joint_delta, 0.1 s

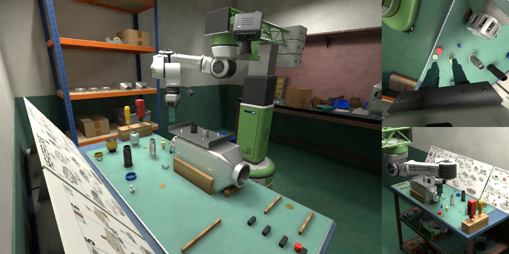R joints 78 98 -99 133 -91 78 -73, 609 -72 171, 1 0 -100, 79 61 1, 34. Torso joints 379. Base. Camera 1144 630 407, -65 -70 -30, -74 68 2

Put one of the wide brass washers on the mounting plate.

R543456431491421479627500 T498 B500500500
